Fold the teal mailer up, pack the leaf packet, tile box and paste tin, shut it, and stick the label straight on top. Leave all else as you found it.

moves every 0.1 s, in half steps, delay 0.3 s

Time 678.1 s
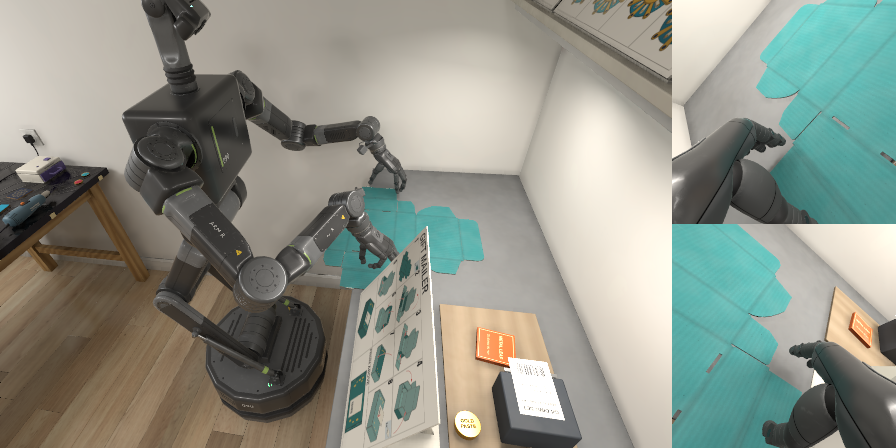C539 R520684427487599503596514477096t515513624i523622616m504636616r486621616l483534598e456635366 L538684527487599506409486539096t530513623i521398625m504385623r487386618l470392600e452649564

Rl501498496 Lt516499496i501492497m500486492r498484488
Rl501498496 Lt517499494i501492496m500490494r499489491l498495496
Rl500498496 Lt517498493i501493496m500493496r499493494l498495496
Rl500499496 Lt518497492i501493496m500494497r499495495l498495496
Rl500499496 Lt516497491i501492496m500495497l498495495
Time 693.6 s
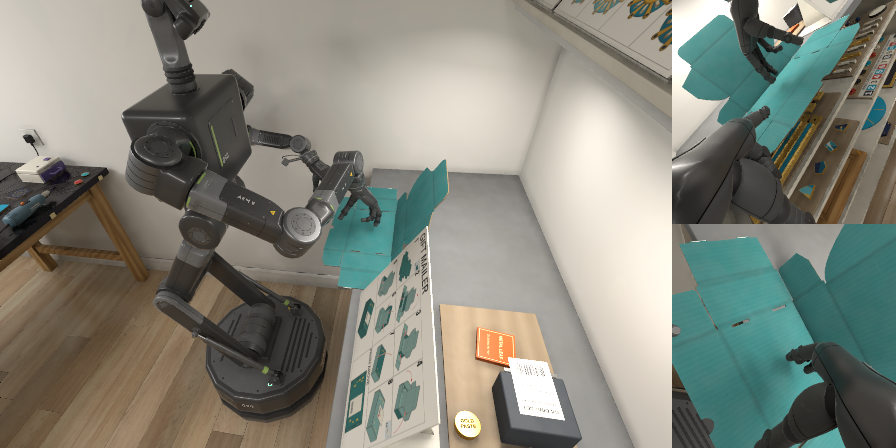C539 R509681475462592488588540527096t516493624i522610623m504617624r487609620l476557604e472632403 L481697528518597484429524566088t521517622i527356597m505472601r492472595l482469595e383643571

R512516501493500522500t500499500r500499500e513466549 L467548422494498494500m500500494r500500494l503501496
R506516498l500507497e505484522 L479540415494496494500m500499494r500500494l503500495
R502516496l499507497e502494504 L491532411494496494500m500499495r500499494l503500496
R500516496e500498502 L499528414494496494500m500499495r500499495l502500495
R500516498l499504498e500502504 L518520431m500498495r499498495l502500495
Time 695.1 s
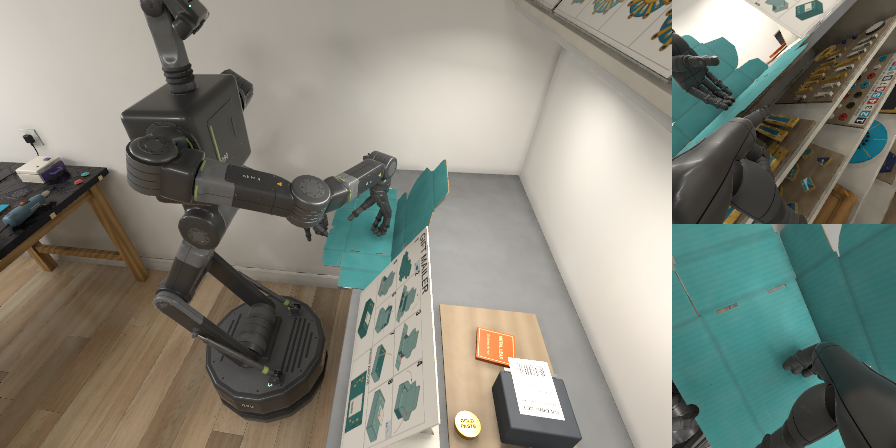C539 R515685472438576480573565523094t515490624i520598626m504601625r487604621l472603603e478620415 L475718489529593476430537560089t515516622i527356597m506467572r492470565l482472572e378657541

Ri502508498 L504500500m500496497r499496497l501498495
Ri502507498m500509499 Lm500497498
Ri502506498 Ll500498496
Rm499510499 Ll500498496
Ri502504499 Ll500498496
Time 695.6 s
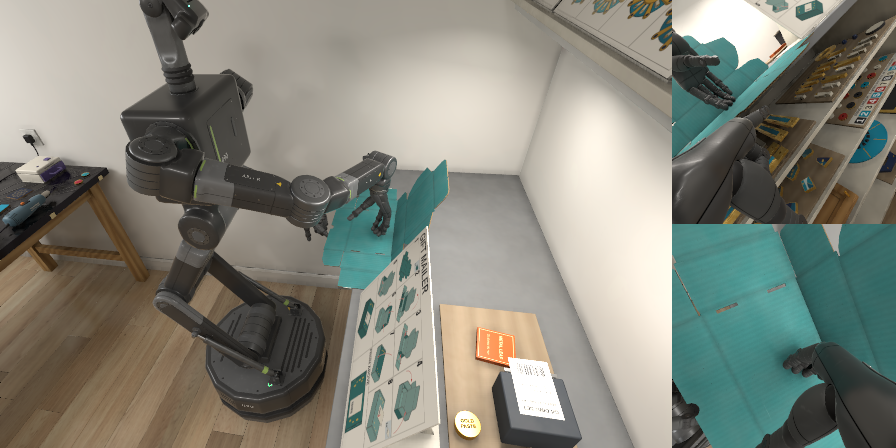C539 R514685472438576480573565523095t515490624i521599626m504601625r487604621l472603603e478620415 L475718490529593476430537560092t515516622i527356597m506461565r490463559l481470564e378657542

Ri502502500m499511499 Ll500497496
Ri501501500m499512499 L498488500l500497497
L494468500l500497497e489490509
Rm499513499 L494452500502500504500l500497497e486490507
Ri502500501m499514499 L498446500505502508500l500498498e488494497
Ri501499501 L504446500509500511500i500495493e497502488
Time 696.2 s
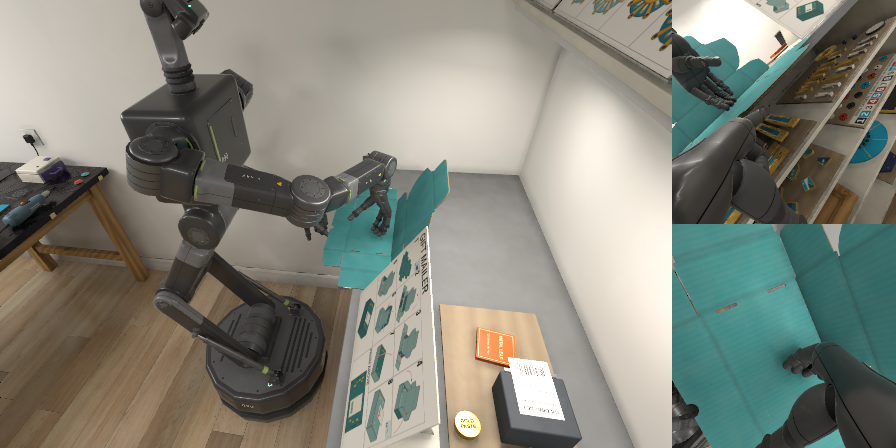C539 R515685472438576480573565522094t515490624i521599626m504601625r487604621l472603603e478620415 L475716490529593476429537560093t515516622i527356597m505460564r490462559l479465557e377657542

Ri501499500m499515498 L512444499509500511500i500495493e508508493
Rm499516498 L520444495509500511500i500495493e524516497
Ri500503499 L528444494509500511500e540522502
Ri499506499m500517498 L537446492511500513500i498495493e556530497
Rm500517497 L543450493513498515500i496495493e572536494
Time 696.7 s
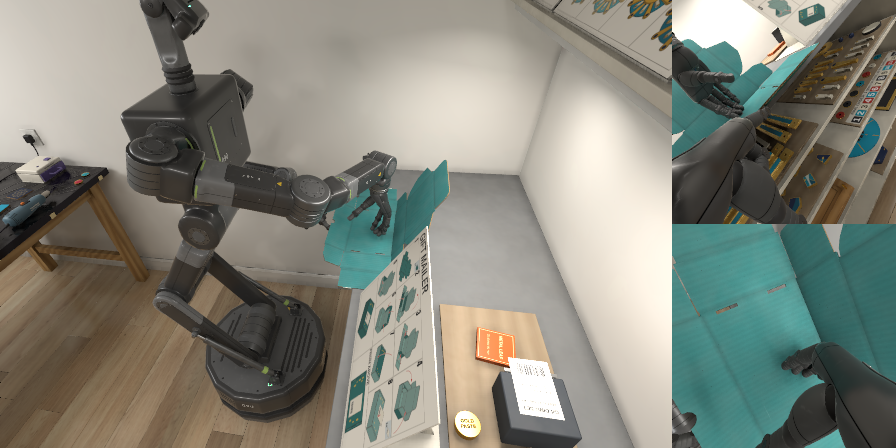C539 R515685472438576480573565522093t515490624i522597627m504601626r487604621l472603603e478620416 L474704491521596482427528563092t515516622i527358599m505460564r490462559l479462554e376656541

Ri499504499 L547456491515498517500i494494493e592538500
Ri500504499m501517497 L553464491515498519500i491494493e608538499
R492518496502500502500i500504499 L547472493513498515500i490495493
R488520493504500492500 L528486496507498508500i490495493
R483524491505500484500i500505498m502517497 Li492495493
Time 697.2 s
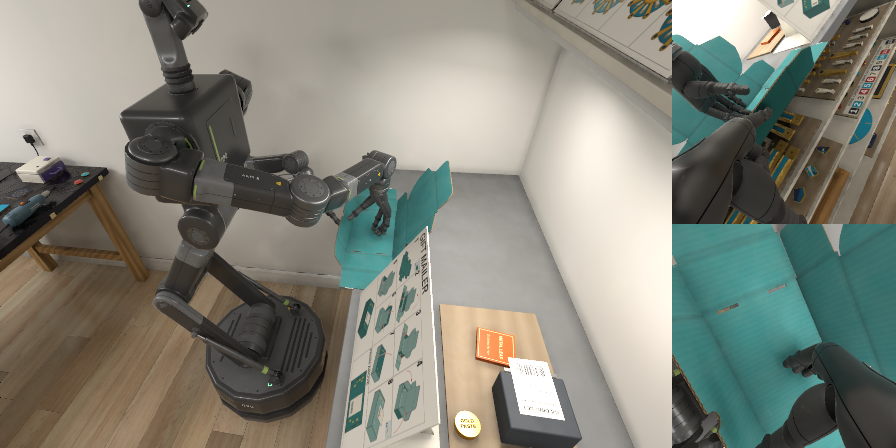C539 R514684472439576480573565522096t515490624i521601626m503603625r487604621l472603603e478620416 L482693490508599493425511565092t515516622i528359600m505460564r490462559l479462554e390663541

R481524491505500480500 Li497495493
R479526491507500480500i500505498m502518497 Li502496493
R481526491507500482500 Li507496493
R481526491507500484500i500501500 Li511498496
R481526491507500484500i500498501 Li511500500
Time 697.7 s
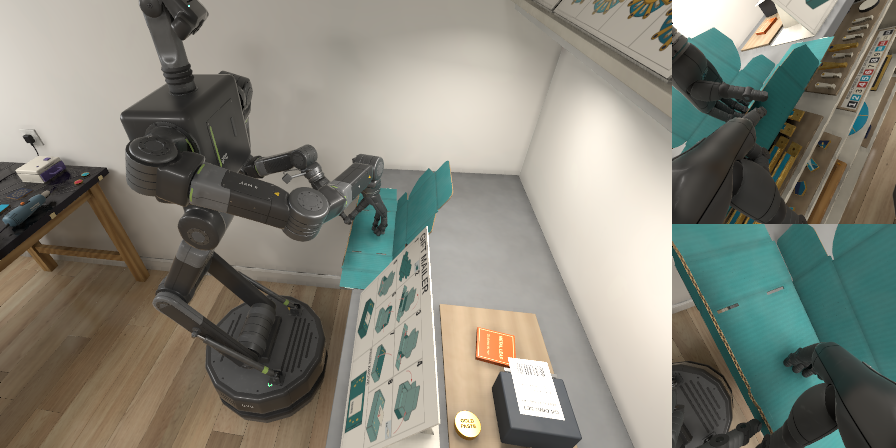C539 R513686472452586483582551525096t515490624i521604624m504604625r487604621l472603603e478622406 L486690489503600498425503565093t515516622i522355595m505460564r490462559l479462554e402667540

R484526493505500488500i500497501 L498504500496500498500i506504506
R490522495m502514498 L486510501492500494500i498504507
R494520498500500504500m502512498 L471514512493500492500i488504507
L460516530493500492500i490501502
Rt498502500m502510499 L464512532494500494500i496498498
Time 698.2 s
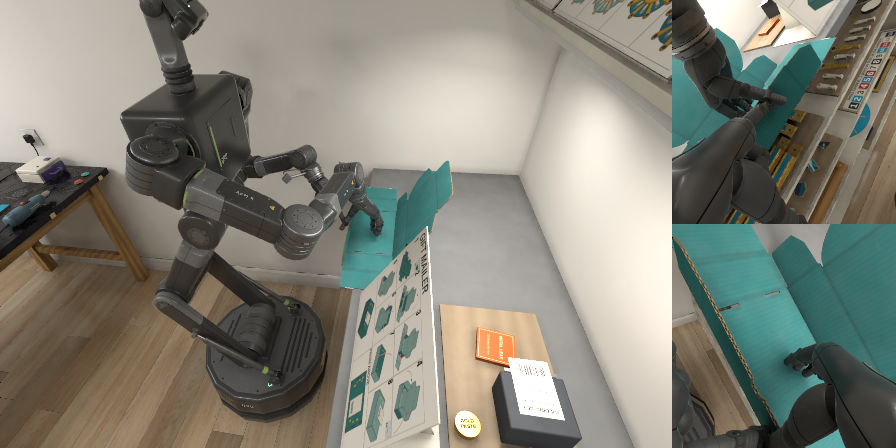C539 R510688471469594489590533528096t516489623i521604625m504607624r487604621l472603603e475626396 L485690490505600496424506565093t515516622i535357597m505460564r490462559l479462554e401667540

Rm502509499 L481506519i501497497
Rt498503501m502508500 Li502498497
R498518496m502507500 Li501498497
Rt498503501m502507500 Li501497496
Rt498504501m502506500
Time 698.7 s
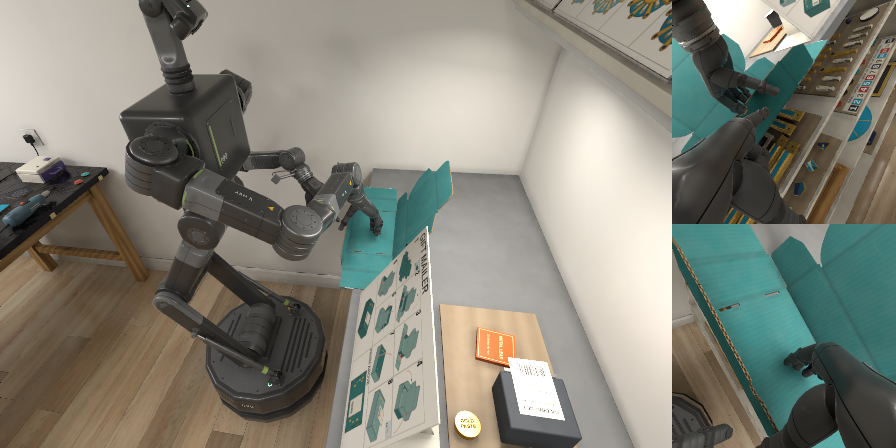C539 R510688471470595489591532527096t516489623i521604625m504608624r487604621l472603603e474626395 L478693494510599492425513564093t515516622i526357598m505460564r490462559l479462554e388660547

Rt499507502i500494502m501500501r500495500l500496502
Rt500513503i500491502m500496501r500494500 L504502502
Rt500513503i500491502m500495501 L507508514502506502500e508500506
Rt500507502i500497500m500496501 L514516537508514506500e521500519
Rt500501500i500502499m500498501 L522520562511520511500e540500535
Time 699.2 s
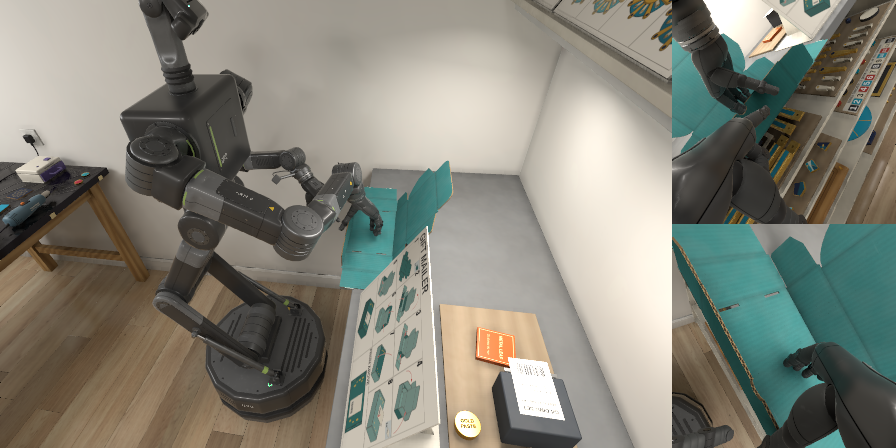C539 R510688471470595490591532528096t515490624i521600626m504607625r487601621l472600604e474626395 L478693494510599492425513564093t515516622i527356597m505460564r490462559l479462554e388660547

Rt500498499i500504499 L529516580513526511500e551498543
Rt500498500 L533504586509528511500e553496545
Rt500498500i500502500m501499502 L531492576506524506500e550492539
Rt500498500i500502500 L525488554504518504500e536492528
L514492527502510502500e519496515
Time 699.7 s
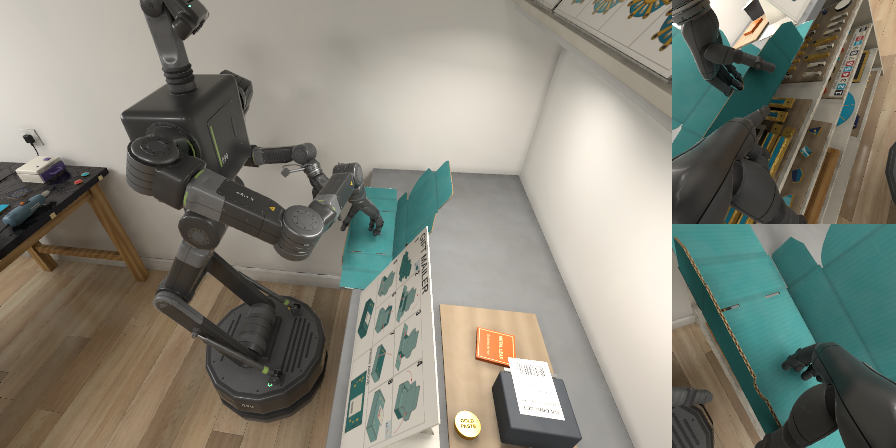C539 R510688471470595490590532528094t515493624i521598626m503606624r487598621l472599605e474626395 L482697508503600498435503576093t515516622i527356597m505460564r490462559l479462554e394660553

Rt500501500m501500501
Rt499503501i500499500
Rt499505501i500498500m501499501
Rt499503501i500499500
Rt499502501i500501500
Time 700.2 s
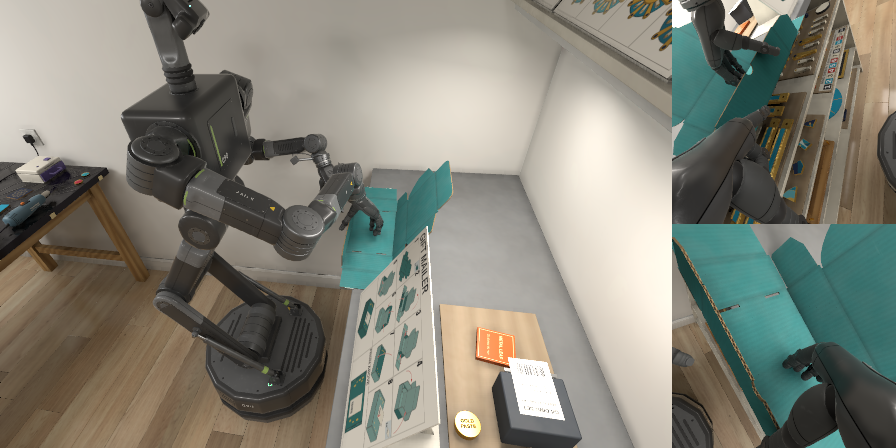C539 R510688471470595490591532528096t516489623i521600626m503606624r487598621l472599605e474626395 L486695518500600500444500583093t515516622i527356597m505460564r490462559l479462554e402659560

Rt499500500m501499502
hold
L500498496
Rt499501500
Ri500501500m501500501
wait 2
L522494539506512502500
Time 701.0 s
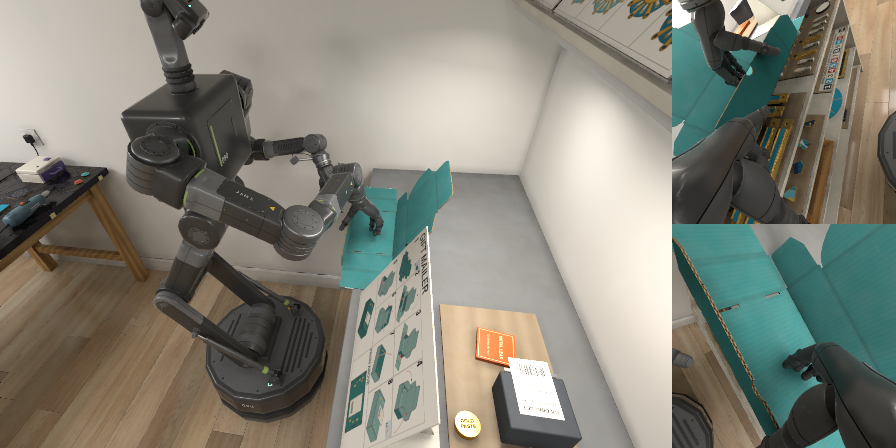C539 R510688471470595490591532528096t516488623i521600626m503606624r487598621l472599605e474626395 L486695518500600500444500583093t515516622i527356597m505460564r490462559l479462554e402659560

L541488581514524507500
L554484604517530509500e584464567
L556484602517530509500
L557492582516526507500
Rt499501501 L561502558512522505500
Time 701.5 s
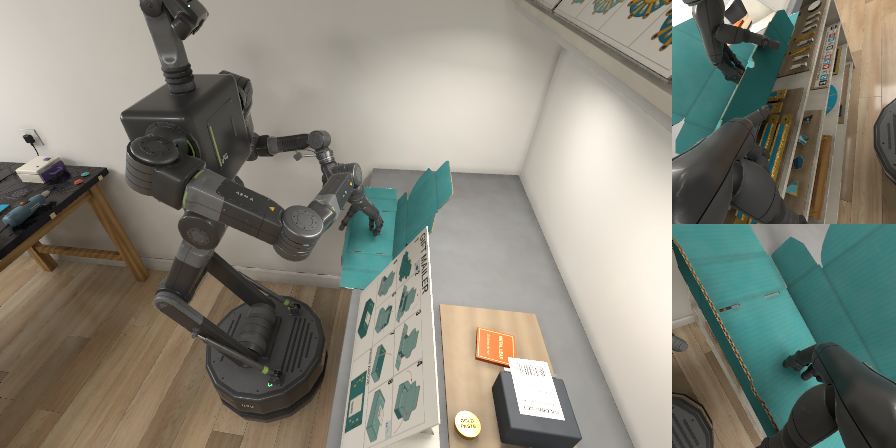C539 R510688471470595490591532528096t516488623i521601626m503606624r487598621l472599605e474626395 L489694526498600504450496587093t515516622i527356597m505460564r490462559l479462554e408656566

L561508524508520502500
L562506500504518502500
Rt499505502i500499500 L561502488502518500500
Rt499510503i500497501m501498502 L557500484500520500500i500496495
Rt499514504i500495501m501497502 L556500477500522500500i498495493
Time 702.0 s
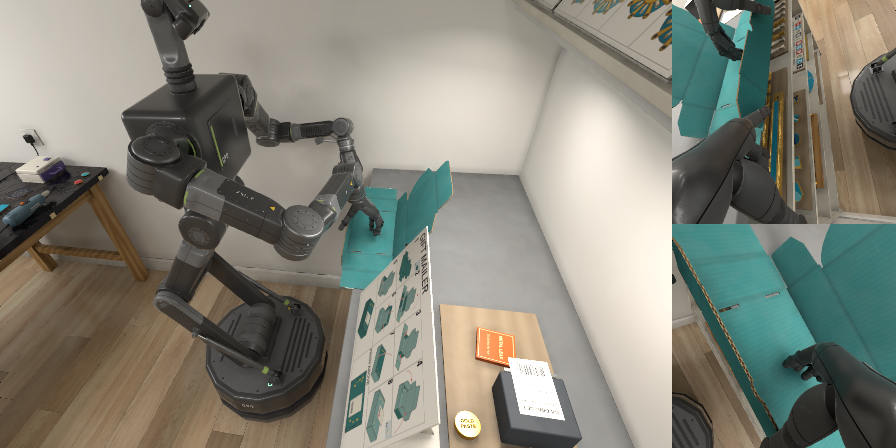C539 R510688471470595490591532528096t516485622i521601626m503606624r487598621l472599605e474626395 L503693544495599516471483594093t515516622i527356597m505460564r490462559l479462554e428649574

Rt500511503 L554498469500524500500i497495493
Rt500506502i500499500m501498502 L549498461500524498500i495495493
Rt500502501i500502500 L543498453500524498500i493495493
Rt500501500i500503499m502498501 L533498446500522500500i493495493
Rt500501500i500502499 L522498441500518500500i494496493
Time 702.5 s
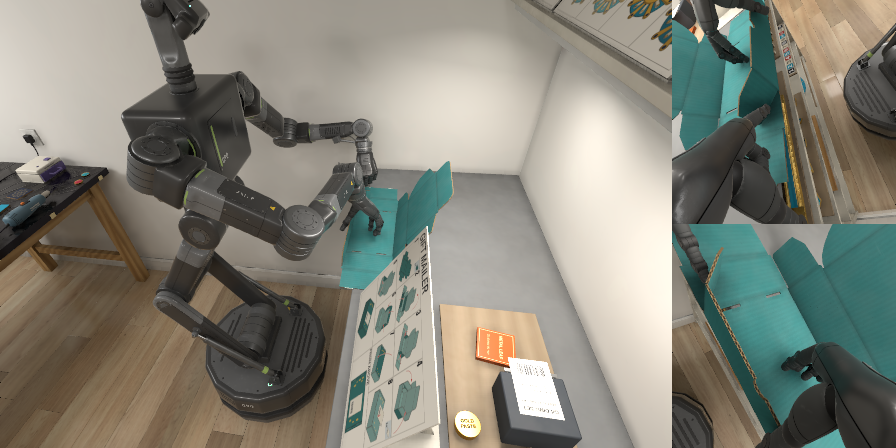C539 R510688471470595489591532528094t515491624i521595627m502606624r487598621l472599605e474626395 L519694540498598517492483598093t515516622i528356596m505460564r490462559l479462554e448648568

Rt499503501i500502499 L502500442i499496493
Rt498503501m501499502 L481498445i505496493
Rt498502501 L469498454i512496494
Ri500501500m501500502 L466498464i514497493
L479500479i514498494
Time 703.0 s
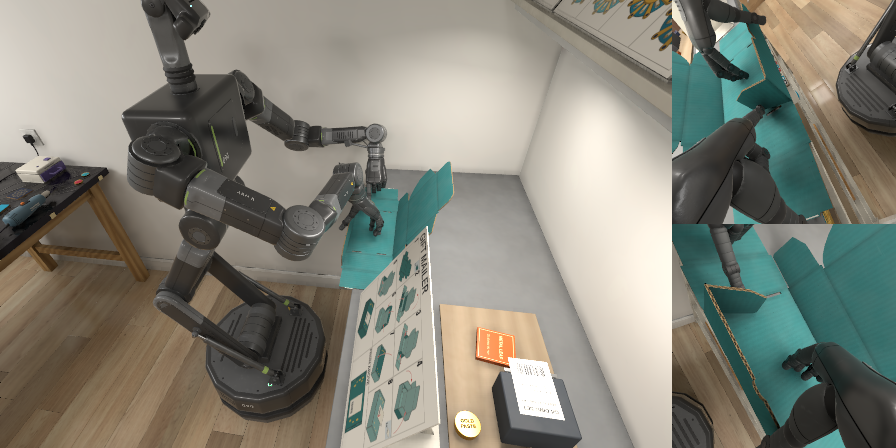C539 R510688471469595490590532528096t517488623i521599626m503606624r487598621l472599605e474626395 L525694529501598518507482598095t515516622i521352591m505460564r490462559l479462554e456648562

Rt499502500 L491500491i507499496
Rt499503501i500499500 Li497498498
L502496500i486499500
Rt499502501 L510482507i486500501
Rt499502501i500501500 L519466515i486502502
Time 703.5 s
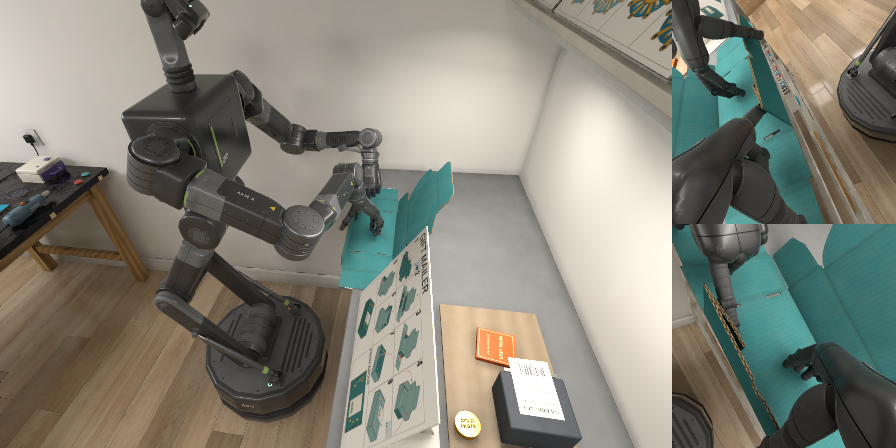C539 R510688471470595490591532528096t516488623i521600626m503606624r487598621l472599605e474626395 L519694521501598518506482598096t515516622i538351588m505460564r490462559l479462554e452651561

Rt499504501 L523450519i491502502e522484501
L521442521i501501501
Rt499504501i500499500m501499501 L519432521500502500500i508500501
Rt499502501 L515430523i509500500
Rm501500501 L509452513
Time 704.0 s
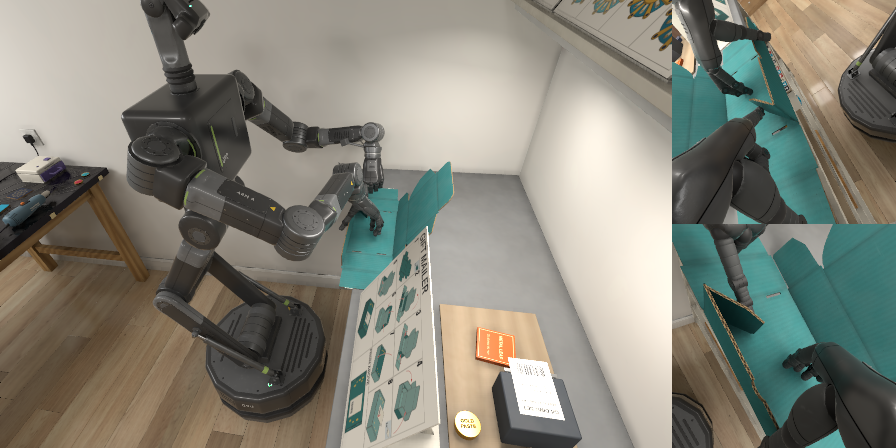C539 R510688471470595490591532528096t516488623i521600626m503606624r487598621l472599605e474626395 L522688524501598518506482598094t515516622i517354593m505460564r490462559l479462554e455649561

Rt499501500i500501500
L500498498i501498497
Li501497496
hold
hold
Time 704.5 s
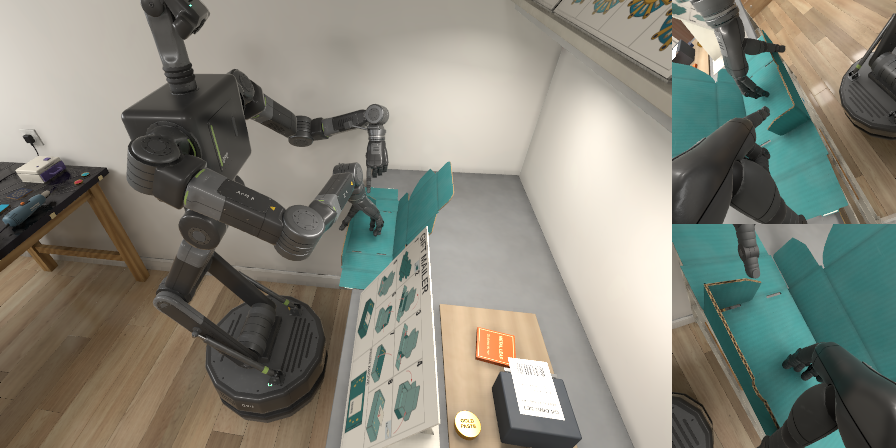C539 R510688471470595490591532528096t516488623i521600626m503606624r487598621l472599605e474626395 L525676528501598517507483598093t515516622i526357598m505460564r490462559l479462554e460644563

hold
L498498498
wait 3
L524486532504486500500
L550476563510474501500
L571476579512468501500i500499498
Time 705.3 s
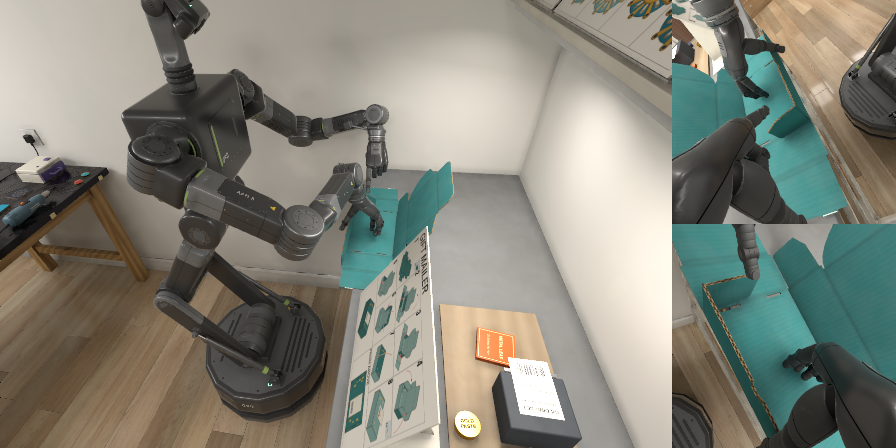C539 R510688471470595490591532528096t516488623i521600626m503605624r487598621l472599605e474626395 L525676528501598517507483598093t515516622i527356596m505460564r490462559l479462554e459644563

L576490573514474501500
L583514551514484499500
L586536529514496499500
L584556507510508501500i501497496
L575564491506514500500
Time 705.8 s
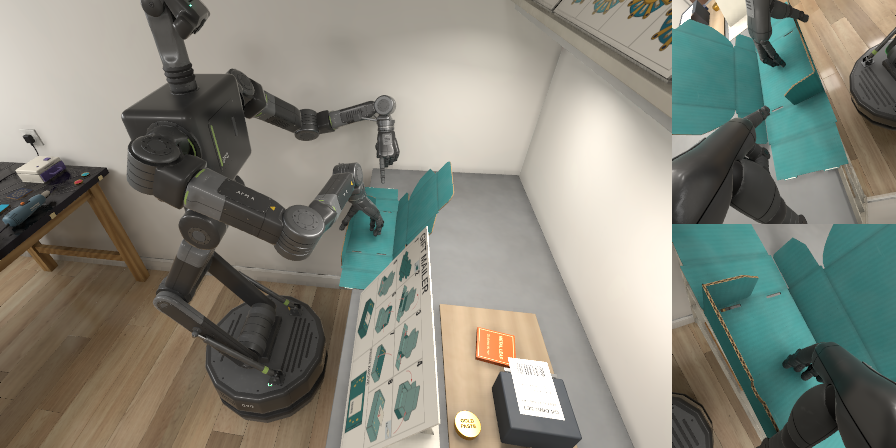C539 R510688471470595489591532528096t516488623i521600626m502605624r487598621l472599605e474626395 L537672542496597524489476596093t515516622i526357597m505460564r490462559l479462554e466637564

L556566475498518498500
L536564464490516497500
L504550462484510497500
L476532464480504497500i501496494
L457510477484496497500i501496494
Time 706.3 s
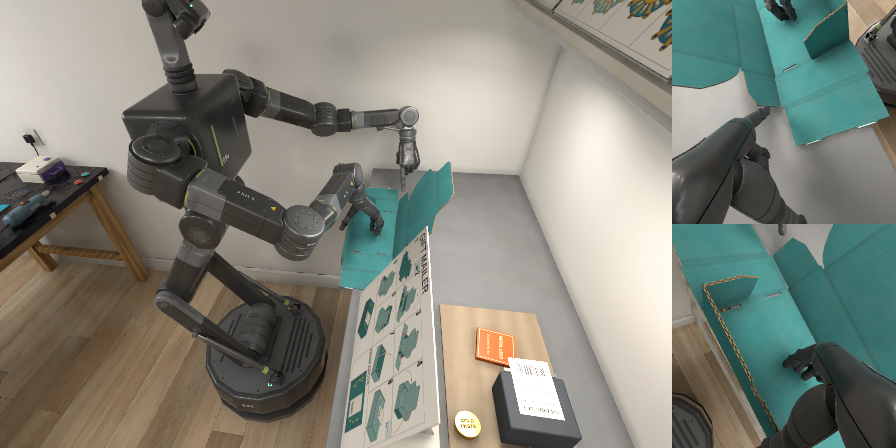C539 R510688471470595490591532528096t516488623i521600626m503605624r487598621l472599605e474626395 L556686545497595530494470595093t515516622i527356596m505460564r490462559l479462554e484627549

L451490487490488497500i501495493
L447480487496484500500i502495493
L449478481498482500500i502495493
L451476475500482500500i502496493
L454478473500482500500i502496493
